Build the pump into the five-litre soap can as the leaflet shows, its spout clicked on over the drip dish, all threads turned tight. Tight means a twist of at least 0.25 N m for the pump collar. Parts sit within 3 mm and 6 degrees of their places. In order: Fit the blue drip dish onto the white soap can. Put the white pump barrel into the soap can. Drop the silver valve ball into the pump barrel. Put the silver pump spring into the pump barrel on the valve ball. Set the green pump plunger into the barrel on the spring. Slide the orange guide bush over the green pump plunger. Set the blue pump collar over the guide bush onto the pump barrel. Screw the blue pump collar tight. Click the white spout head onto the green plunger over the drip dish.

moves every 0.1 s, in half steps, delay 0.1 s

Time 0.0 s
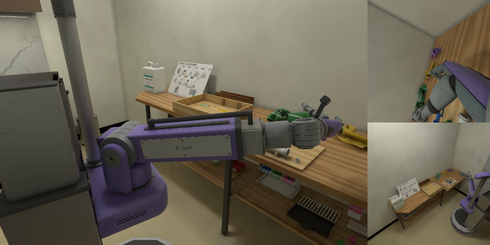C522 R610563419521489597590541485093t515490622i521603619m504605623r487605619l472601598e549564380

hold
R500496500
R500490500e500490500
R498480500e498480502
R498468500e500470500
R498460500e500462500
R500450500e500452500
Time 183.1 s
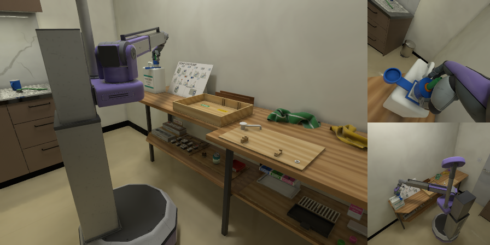C522 R435549733499600499438500578044t515517622i523576623m507576623r492529564l483531557e451501689

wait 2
R500498498502524498500t501519496i499490499m500490498r500500499
R500498496502548496500t500501500i500501500m500501500r500500499l500500499
R500498496502574498500t500501500i500499500m500499500r499500500l500500499
R500498496500590498500i500499500r499500500l500500501
R500498496500598500500t501515498i499495500m500495499r500502513l500501514
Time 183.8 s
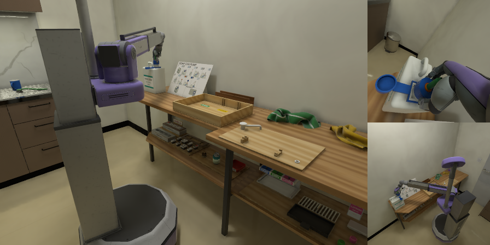C522 R435549733500600500469500595048t515515622i524578623m507578623r492529564l482531556e445501684

R498498496502602498500t503530492i499487498m499487496r500502509l501501511
R498498496502602498500t505543484i498478496m499478493r500501502l501501505
R498498498500604498500t506546480i497475495m499475492r500499496l501500497
R500498498500602498500r500499496
R500498498500600498500t506543481i497476495m499476492r500499496l501500496
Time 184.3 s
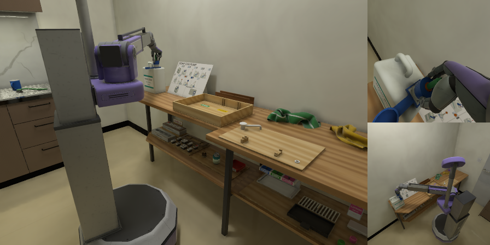C522 R434549733499600500552501585043t514519622i524577623m506578623r492530571l483531563e425501681

R500496498500586498500t506538485i497480497m499481494r500499496l501500496
R500496498500570498500t505530490i498485498m500484496r500499496l501500496
R502496498500540498500t504522494i498489499m501489497r500500496l501500497
Rt503517496i499491499m501491498r500500496
Rt502513497i499493499m500493498l500500499
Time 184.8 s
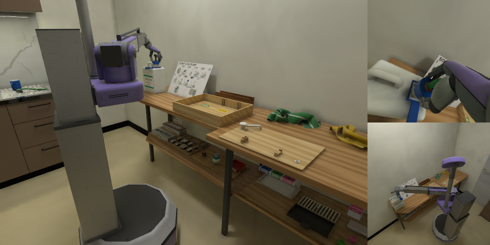C522 R434549733500600500590500543044t515518622i524578623m506578623r492529566l483531557e412501691

Rt502511498i499495500m500495499r500500497
Rt502515497i498492499m500492498l500500501
Rt501508499i499496500m500496499r500500499l500500501
Rt500501500i501500500m501500500r500500501l501500500
Rt500499500i500501500m500501500
Ri500501500m500501500
Ri500501500m500501500
Rt500499500i500501500m500501500
Rt500495500i500505500m500505500r500500501l500500501
Rt500494500r500500504l499500505
Rt500497500i499503500m500503500r499502509l500499507
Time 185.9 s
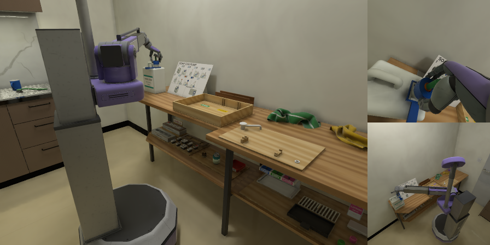C522 R435549733501600500590499543052t515514622i525581623m506581623r492528565l483531557e412501692

Rl499501507
R500498498500488500500r499502506l500501504
R500498498500466500500t500501500r500501504l500502507
R500498498500440502500r500501503l500501506
R502498496500418502500l500501502
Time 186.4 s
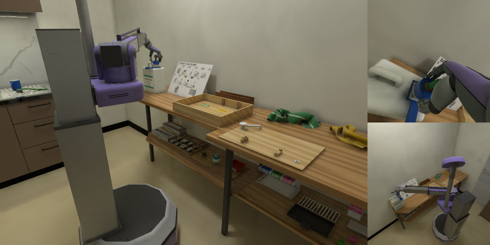C522 R434549733501600500586500552058t515511622i524584623m506584623r491531576l482531566e413501690

R502498496500404500500r500500501l500501502
R502498498502400500500
R500496498502400502500
R502496498502398502500
R502496498500398502500l500500501
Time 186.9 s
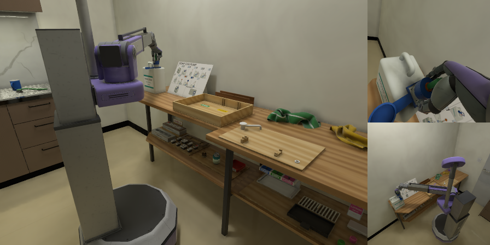C522 R434549733501600499525501597057t515511622i524584623m507584623r492531579l482533570e429501680

R500498500500398502500
R500496500500406502500
R500496498502420502500
R500496498500446502500t500503500i500498500m500496500
R500498498500474502500t500505500i500494500m500495500
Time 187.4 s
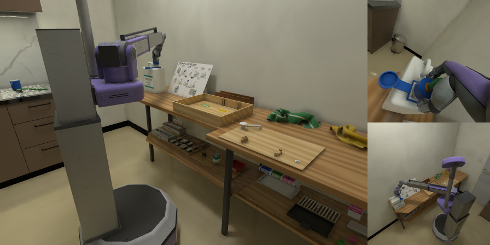C522 R435549733501600500447500585057t515511622i524584623m506584623r492531579l482532570e447501686

R500498498i500496500m500495500
Ri500497500m500494500
Rt500497500i500496500
Rm500499500
Rt500499500i500501500m500498500
